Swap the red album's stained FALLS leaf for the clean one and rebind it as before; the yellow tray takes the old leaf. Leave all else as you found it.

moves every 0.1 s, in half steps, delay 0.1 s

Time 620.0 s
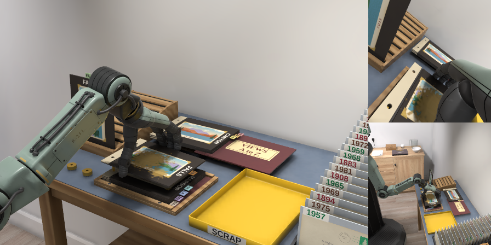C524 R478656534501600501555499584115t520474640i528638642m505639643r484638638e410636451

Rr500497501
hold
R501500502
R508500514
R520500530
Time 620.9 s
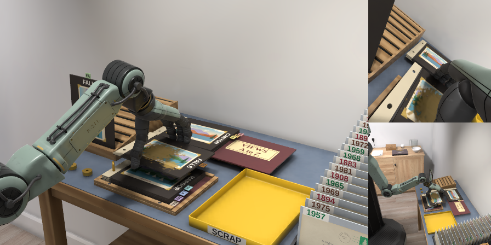C524 R486656546501600500555499584115t520474640i528638642m505639643r484638638e418632460

R556496587500502496500
R558498586500502496500
R554506583
R553512581502500495500
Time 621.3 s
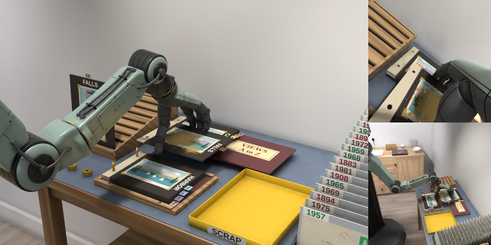C524 R498656565503600499555499583115t518474640i528638642m505638643r484638638e430623475

R548514573t499503501m500496501
R539516559
R529518540
R516518521
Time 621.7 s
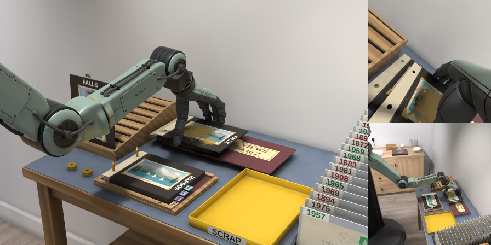C524 R508659581504600499555498583115t519473640i528638642m505638643r484637638e439612487

R506514508i499489505
R501506502
hold
hold
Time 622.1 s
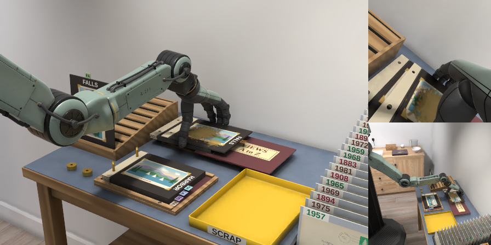C524 R511662584505600500555497583115t519473640i527638642m505638643r484637638e440609490

Rt499502500i500494502m500497500r500499501
Rt500501500i500499500m500499500r500499500
Rt500499500i500501500m500501500r500500499
Rt499499499m500501500r500501499
Rt496499499i500500499m500501499
